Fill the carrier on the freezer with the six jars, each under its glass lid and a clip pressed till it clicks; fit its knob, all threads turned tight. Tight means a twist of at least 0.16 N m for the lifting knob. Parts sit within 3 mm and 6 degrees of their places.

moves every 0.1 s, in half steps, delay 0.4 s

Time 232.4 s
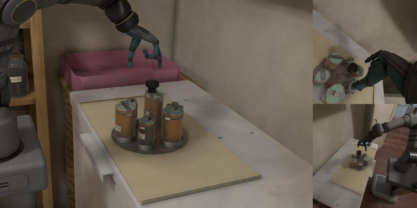C523 R497583514500600501598500517049t512498604i513581606m506537562e435532437

hold
R498498498
hold
hold
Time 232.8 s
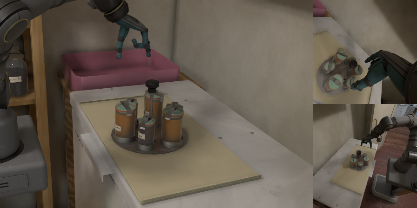C523 R490576509500600500593500537048t512498604i513581606m506536562e434538426

hold
hold
hold
hold
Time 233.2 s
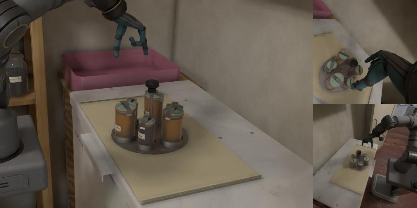C523 R489575508500600500591500541048t512498604i513581606m506536562e434539424

hold
hold
hold
hold
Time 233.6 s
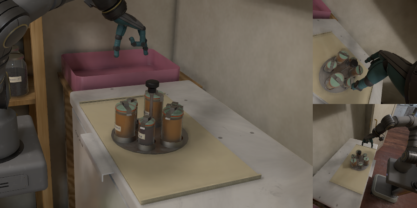C523 R489575508500600500591500541048t512498604i513581606m506536562e434539424

hold
hold
hold
hold
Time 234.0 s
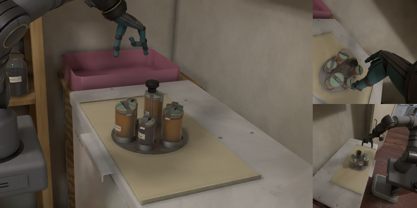C523 R489575508500600500591500541048t512498604i513581606m506536562e434539424

done
